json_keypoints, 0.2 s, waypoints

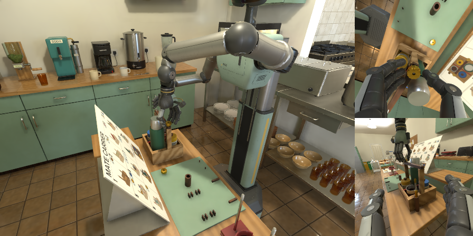R 449 -199 188, 50 87 -3, 87 -50 -1, 126, tips 0 -75 145, 23 74 147, 0 74 147, -23 74 147. L 553 87 232, 0 0 -100, 93 38 0, 36, tips 0 28 145, 23 -26 146, 0 -26 147, -23 -26 146. Base. Camera 851 810 682, -38 -79 -48, -90 43 0
{"right": {"points": [388.7, -302.5, 191.4, 385.4, -162.1, 188.3, 511.9, -235.2, 187.3], "thumb": [0.0, -75.3, 145.1], "index": [23.0, 73.6, 146.7], "middle": [0.0, 73.6, 146.7], "ring": [-23.0, 73.6, 146.7]}, "left": {"points": [553.1, 87.4, 352.3, 578.9, 97.6, 232.2, 526.7, 76.3, 232.4], "thumb": [0.0, 27.6, 144.7], "index": [23.0, -25.7, 146.5], "middle": [0.0, -26.4, 146.8], "ring": [-23.0, -25.9, 146.5]}, "base": [0.0, 0.0, 0.000]}

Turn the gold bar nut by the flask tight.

{"right": {"points": [388.6, -302.5, 191.5, 385.3, -162.1, 188.3, 511.9, -235.2, 187.4]}, "left": {"points": [553.2, 87.7, 352.5, 578.8, 98.0, 232.4, 526.9, 76.6, 232.7], "thumb": [0.0, 27.3, 144.7], "index": [23.0, -26.1, 146.4], "ring": [-23.0, -25.8, 146.4]}, "base": [0.1, -0.1, 0.000]}
